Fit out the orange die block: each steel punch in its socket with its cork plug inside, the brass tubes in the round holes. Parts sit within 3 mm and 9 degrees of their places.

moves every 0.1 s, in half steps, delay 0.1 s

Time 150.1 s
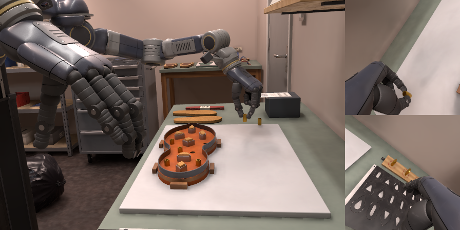C514 R474533340500600500598500480096t515488623i521606624m504606625r487607622l472604602e391533346 L547566483495600505424493565001t515466624i516443625m507456566r490460558l479460553e483522560

L414500419506536507500m500500497l500499498e522494470
L414500419506534507500m500499498r499499499e525488466
L414498419506534507500e527492457
L414498419505536505500e529494446
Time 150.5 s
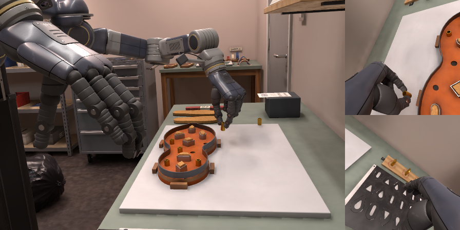C514 R474533340500600500598500480096t515488623i521606624m504606625r487607622l472604602e391533346 L528566464492599511445486582001t515466624i516443625m507456564r490458557l478459551e489520552

L419500424507534505500m500499499r500498499e527494447
L427502432507530503500e525494445
L441508448505524503500e518500453
L457516463502516502500e511506465
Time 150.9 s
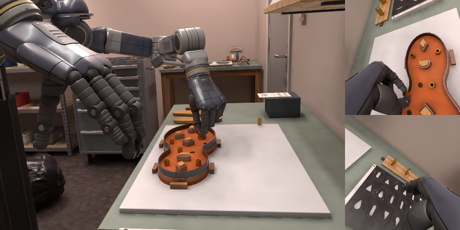C514 R474533340500600500598500480096t515488623i521606624m504606625r487607622l472604602e391533346 L513567449494598518466480592002t515466624i516443625m507455563r490457556l478459551e494519541

L477522481500508502500
L491524496
L498516502
hold
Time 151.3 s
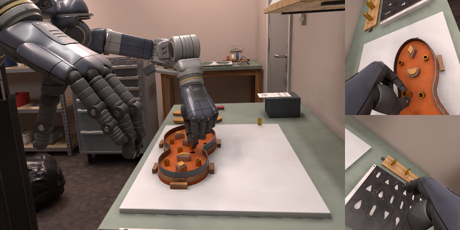C514 R474533340500600500598500480096t515488623i521606624m504606625r487607622l472604602e391533346 L510572447493598519469480593002t515466624i516443625m507455563r490457556l478459551e494522538

hold
hold
L498500502493500497500
L498502502491500496500
L499504504493500497500
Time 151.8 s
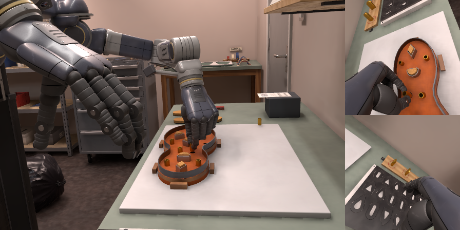C514 R474533340500600501598500480096t515488623i521606624m504606625r487607622l472604602e391533346 L510572446494599516469483594002t515466624i516443625m507455563r490457556l478459551e493523540

L500504502
L500504500
hold
L499502504491500496500
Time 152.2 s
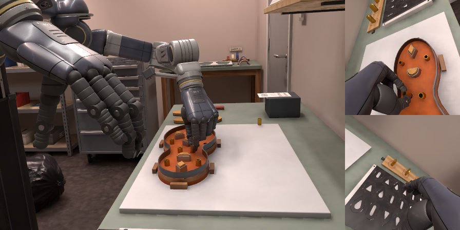C514 R474533340500600500598500480096t515488623i521606624m504606625r487607622l472604602e391533346 L510573446495599514469485594002t515466624i516443625m507455563r490457556l478459551e493524540

L496502509480500494500
L494502512475500491500
L496504511475500491500
L497502507485500495500
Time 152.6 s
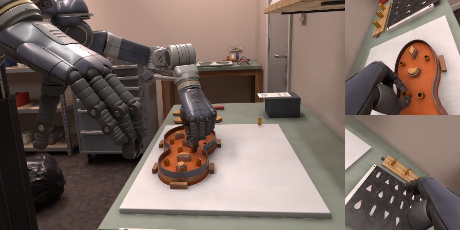C514 R474533340500600501598500480096t515488623i521606624m504606625r487607622l472604602e391533346 L510574447500600500468500595002t515466624i516443625m507455563r490457556l478459551e486532549

L497500503494500499500
hold
hold
L498500502
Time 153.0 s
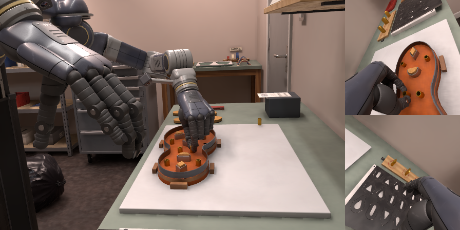C514 R474533340500600501598500480096t515488623i521606624m504606625r487607622l472604602e391533346 L510574447501600495469505595002t515466624i516443625m507455563r490457556l478459551e485533550

L498502502t500494498i501506498
Lt500498499i500502499e502494502
L498502500t500501500i500499500
Lt500502500i500498500
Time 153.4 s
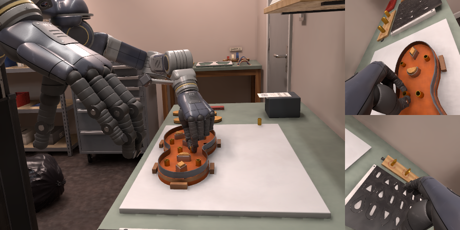C514 R474533340500600500598500480096t515488623i521606624m504606625r487607622l472604602e391533346 L510574447501600495469505595003t515466624i516442625m507455563r490457556l478459551e485532550

L498496502t500503500i499497500
L498482502t500503500i499497500
L501468506i499497500m500500501
L512466518500494500500t500501500i499497500m500499503r500500503l501502503
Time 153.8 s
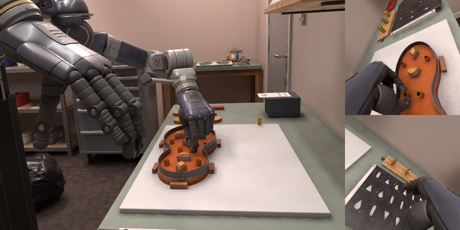C514 R474533340500600500598500480096t515488623i521606624m504606625r487607622l472604602e391533346 L510572447501600495469505595007t515469624i515439625m507455563r490457556l478459551e486531551

L528472535500484500500t500502501i499496500m500502507r500502506l500502505
L547484555502474500500i500497500m500502508r500504505l500501504
L564492574502468500500i500498500m499501505r500502505l500500502e480490539
L572498584502464502500m499499503r500499503l500500502e477490542
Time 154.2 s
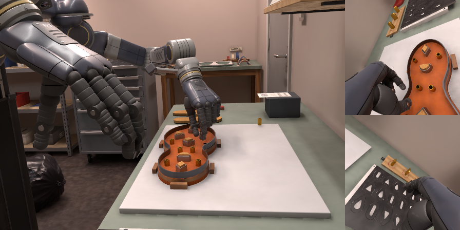C514 R474533340500600501598500480096t515488623i521606624m504606625r487607622l472604602e391533346 L518567456502600496455504589011t515472625i515435625m507457570r490460561l478461555e483528557

L575500590500462502500m500500502r500499503e475494536
L577500589500460500500m500501503r500500502e478496530
L579498589502460500500m500500502l501500502e482496522
L577498589502460502500m500500502r500501501e487494517
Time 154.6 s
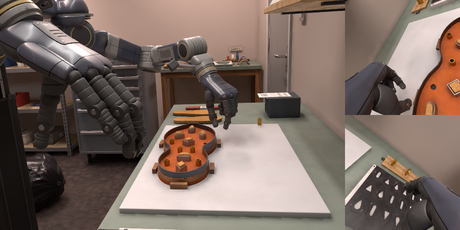C514 R474533340500600500598500480096t515488623i521606624m504606625r487607622l472604602e391533346 L535567476502600497431503572011t515472625i515434625m506457573r490459565l478461557e478527564

L577500589502460502500r500501501e494490512
L577500589502460500500r500500501l500500501e498488509
L577498587502460500500
L574498584500462500500
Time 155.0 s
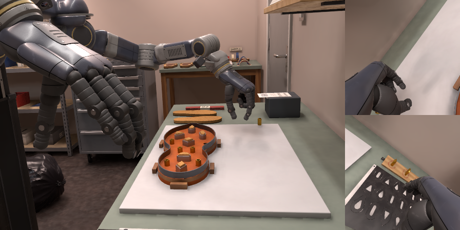C514 R474533340500600500598500480096t515488623i521606624m504606625r487607622l472604602e391533346 L553568496501600499412501548011t515472625i515434625m506457574r490460566l479461559e477525566

L567500577500466500500
L556504565502470502500e512490491
L542510550502476502500e510490492
L523518530e505502493
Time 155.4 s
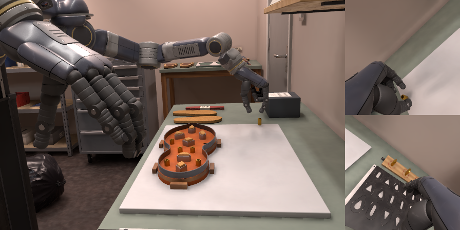C514 R474533340500600500598500480096t515488623i521606624m504606625r487607622l472604602e391533346 L567568512499600500403499524011t515472625i515434625m506457574r490460566l479461559e479524565

L508522510500496498500e501508496
L500514502e501508496
L498504500
hold
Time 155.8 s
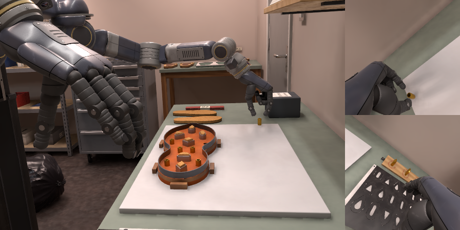C514 R474532340500600500598500480096t515488623i521606624m504606625r487607622l472604602e391533346 L569572514500600500402500520011t515472625i515434625m506457574r490460566l479461559e478525564

hold
L498508500
L498518500
L498520500
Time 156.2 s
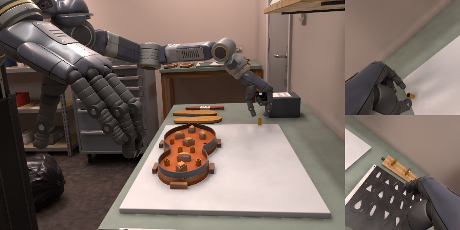C514 R474533340500600500598500480096t515488623i521606624m504606625r487607622l472604602e391533346 L569573514500600500402500521011t515472625i515434625m506457574r490460566l479461559e478526564

L498516500t500495500i500504500
L496510501t500494500i500505500
L496504501t500494500i500505500
Lt500494500i500505500
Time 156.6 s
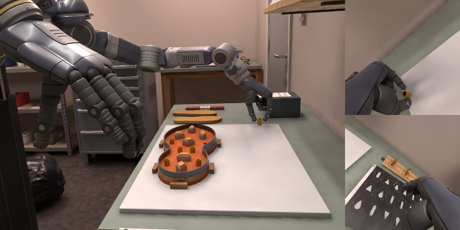C514 R474533340500600500598500480096t515488623i521606624m504606625r487607622l472604602e391533346 L569577514500600500402500521005t515467625i515438626m506457574r490460566l479461559e478528564

Lt500495500i501505500
hold
Lt501496498i501505498m500500499
L498498502t501491497i501508497m500500497r500500497l500500498
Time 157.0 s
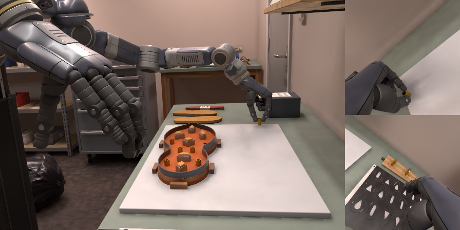C514 R474533340500600500598500480096t515488623i521606624m504606625r487607622l472604602e391533346 L569577514500600500402500521001t515465625i516441626m506457574r490460566l479461559e478528564

L498482502t501489496i501510496l501500497
L498464500t501488496m500500497r500500497
L492454494500506500500m500500497r500500497l501499498
L485454487500514502500t502489497m500500497r500500497l501500498e505476505
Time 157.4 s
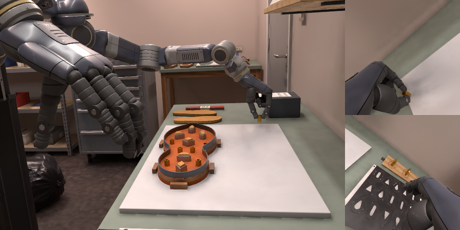C514 R474533340500600500598500480096t515488623i521606624m504606625r487607622l472604602e391533346 L569572514500600500402500521000t515464624i516441625m507456571r490460563l479461556e478525565

L469466470501532504500t502490497i502510497m500500497l500500498e503480505
L453484453503550505500m500500497r500500497l500500498e500494502
L439494440503564505500e503504495
L431498429504574507500t501490497m500500497r500499497l500499498e508506488
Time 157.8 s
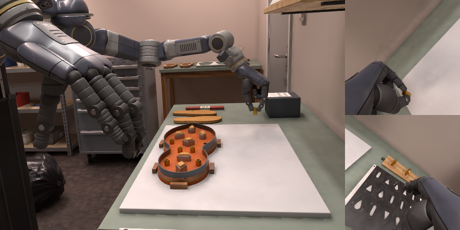C514 R474533340500600500598500480096t515488623i521606624m504606625r487607622l472604602e391533346 L561566506497600502413497549000t515464624i516441626m507456567r490460560l479460554e478523565

L428498426504578507500e516504480
L428498426505578505500m500500497l500499498e521502473
L426498426507576505500m500499498r499499498e525500466
L426500426507576505500e532496458
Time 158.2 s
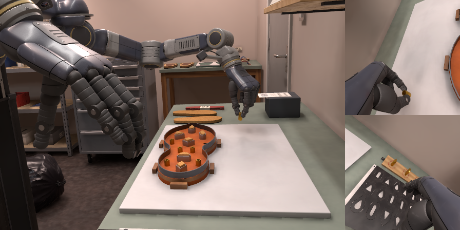C514 R474532340500600500598500480096t515488623i521606624m504606625r487607622l472604602e391533346 L545566489496600508455491589000t515464624i516441626m507456564r491459557l479459552e482524560

L426500426507578503500e533494454
L427498428506576501500e535490447
L429500432508572500500m500500499r500498499l500499499
L435502437508568500500
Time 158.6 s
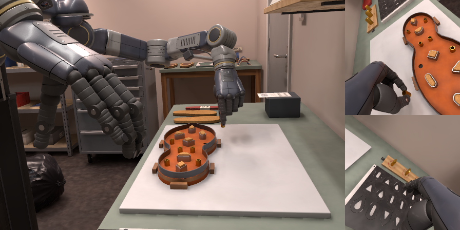C514 R474533340500600500598500480096t515488623i521606624m504606625r487607622l472604602e391533346 L530566473502599515511485598000t515464624i516441626m507455563r490458556l478459551e490522549

L445508449506556499500
L457514463502542500500
L475522481500524500500
L491526496500508500500
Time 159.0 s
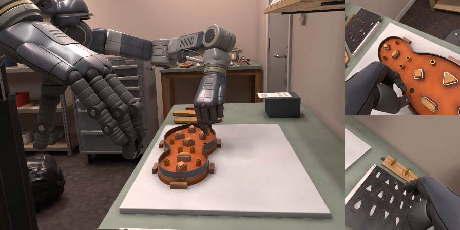C514 R474533340500600501598500480096t515488623i521606624m504606625r487607622l472604602e391533346 L519568462509598517548481586000t515464624i516441626m507455563r490457555l478458550e493523540

L498516502
hold
hold
hold
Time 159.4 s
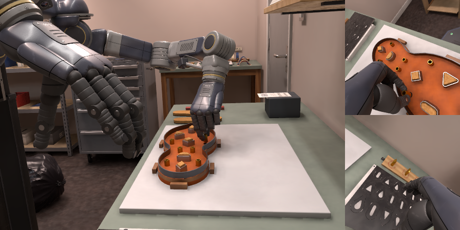C514 R474533340500600500598500480096t515488623i521606624m504606625r487607622l472604602e391533346 L519571462509598517549480585000t515464624i516441626m507455563r490457555l478458550e493524540

L499500504496500501500
L499504504492500502500e496504509
L499504504
L499504504498500500500
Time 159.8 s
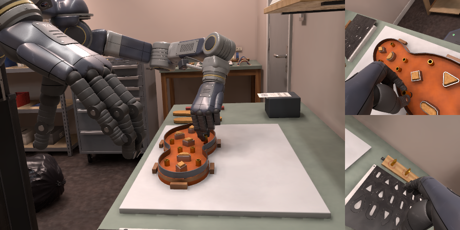C514 R474533340500600500598500480096t515488623i521606624m504606625r487607622l472604602e391533346 L519572462508599514549484586000t515464624i516441626m507455563r490457555l478458550e492525541

L498502500
L496502499498500500500t502490497
L498502502491500504500
L502502508484500510500
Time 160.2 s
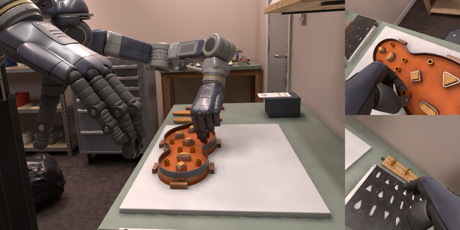C514 R474533340500600501598500480096t515488623i521606624m504606625r487607622l472604602e391533346 L519573462507599511549487586000t515464624i516441626m507455563r490457555l478458550e491526542

L503504512478500513500
L503504512476500513500
L501502506485500507500
hold
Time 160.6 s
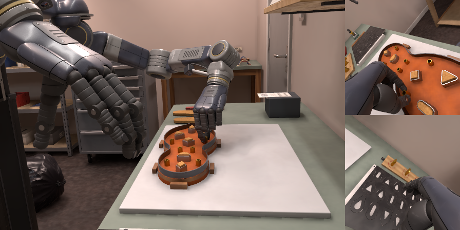C514 R474533340500600500598500480096t515488623i521606624m504606625r487607622l472604602e391533346 L519574463498600496550504587000t516464624i516441626m507455563r490457555l478458550e488532544

hold
L498500502500500500500
L498502502t502492498i501508498
L498504502t500497499i500503499
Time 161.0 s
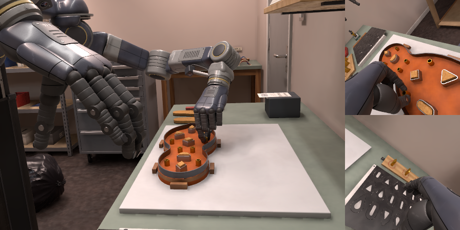C514 R474533340500600500598500480096t515488623i521606624m504606625r487607622l472604602e391533346 L519574463498600496550504587000t516464624i516441626m507455563r490457555l478458550e488532544

Lt500501500i500499500
Lt500502500i500498500
L498496502t500503500i500497500
L498482502t500504500i500496500
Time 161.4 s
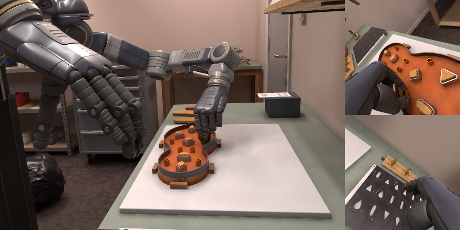C514 R474533340500600500598500480096t515488623i521606624m504606625r487607622l472604602e391533346 L519574463498600496550504587004t516466625i516439626m507455563r490457555l478458550e488532544

L498464502t500505500i499497500m500501505r500502504l500502504
L497442503m500501504l500501503e511470504
L494420501500496500500t500503500i499498500m500501505r500502507l501502506e513458505
L490400502500488500500t500510500i500490500r500501503l501501502e511454512
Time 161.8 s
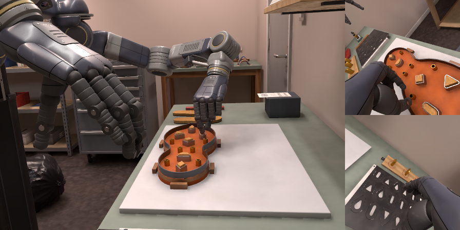C514 R474533340500600501598500480096t515488623i521606624m504606625r487607622l472604602e391533346 L519562463499600496549504587010t515471625i515435626m507456567r490459560l478460554e490526545

L484390503500478500500t500518500i500482500m500502505l501502503e506454519
L472398504500460500500t500525500i500476500r500500502l501501503e494460536
L462412504500442500500t500527500i500474500m499500505r500499503e484460549
L456442506500432502500t500526498i500475498l500500502
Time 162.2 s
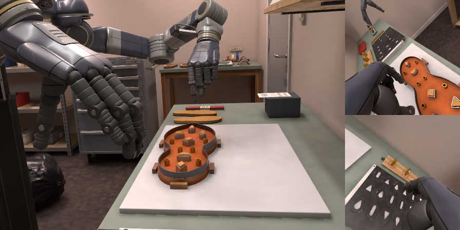C514 R474533340500600501598500480096t515488623i521606624m504606625r487607622l472604602e391533346 L513538463501600497515503599053t515499625i515405626m506458572r490459564l479461558e489517553

L452470507500428502500r500500502l500500501
L452488505502428502500m500499501l500500501
L452498505502428502500e483460533
L451500503500426502500r500501501e490448521
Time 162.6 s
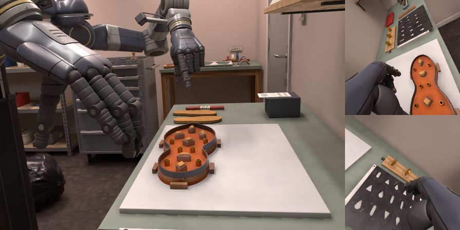C514 R474533340500600500598500480096t515488623i521606624m504606625r487607622l472604602e391533346 L504536464501600499467502594070t515512623i515396624m506457574r490459565l479461559e484510563

L451500503500426502500
L452500505500426502500
L452500505500426502500
L456498504500428502500e535434435
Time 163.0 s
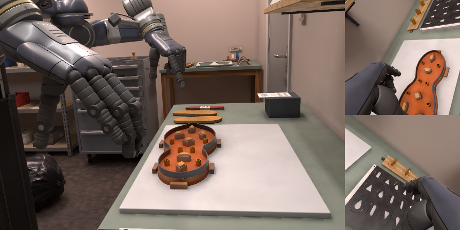C514 R474533340500600500598500480096t515488623i521606624m504606625r487607622l472604602e391533347 L493536465501600500422501562071t515512623i515396624m506456574r490460566l479461559e487497559

L460498503498434502500e532440423
L466498502500444502500e528450424
L470498503500456502500
L478500503500468502500
